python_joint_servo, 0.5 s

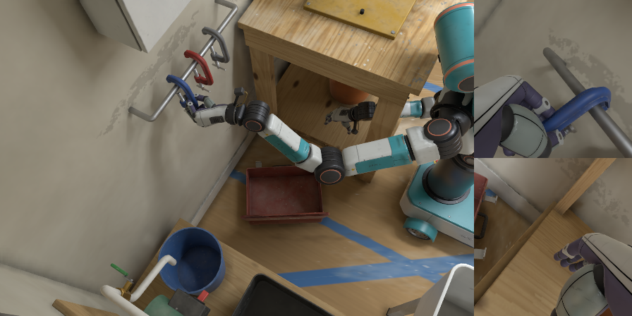R joints 21 1 -32 97 -22 -63 37, 520 0 295, 0 0 -100, 100 0 0, 93, tips 15 -10 122, 21 103 119, 4 105 123, -13 105 119, -28 101 98. L joints 88 35 -3 74 17 -54 94, 846 483 966, 94 -32 -9, -32 -95 0, 0, tips 16 -43 121, 24 -55 121, 6 -49 122, -9 -31 78, -18 -32 70. Torso joints 52. Camera 235 950 2009, 32 -31 -89, -85 -52 -12
right.servo_j([0.361, 0.017, -0.565, 1.695, -0.385, -1.099, 0.641])
right.gripper.move(0.093)
right.move_thumb(0.015, -0.010, 0.122)
right.move_index(0.021, 0.103, 0.119)
right.move_middle(0.004, 0.105, 0.123)
right.move_ring(-0.013, 0.105, 0.119)
right.move_little(-0.028, 0.101, 0.098)
left.servo_j([1.538, 0.616, -0.055, 1.299, 0.298, -0.934, 1.637])
left.gripper.move(0.000)
left.move_thumb(0.016, -0.043, 0.121)
left.move_index(0.024, -0.055, 0.121)
left.move_middle(0.006, -0.049, 0.122)
left.move_ring(-0.009, -0.031, 0.078)
left.move_little(-0.018, -0.032, 0.070)
torso.move(0.052)

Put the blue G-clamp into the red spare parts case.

left.servo_j([1.581, 0.625, -0.062, 1.306, 0.310, -0.994, 1.619])
left.move_thumb(0.023, -0.082, 0.093)
left.move_index(0.018, -0.031, 0.110)
left.move_middle(0.004, -0.029, 0.110)
left.move_ring(-0.008, -0.029, 0.069)
left.move_little(-0.016, -0.030, 0.061)
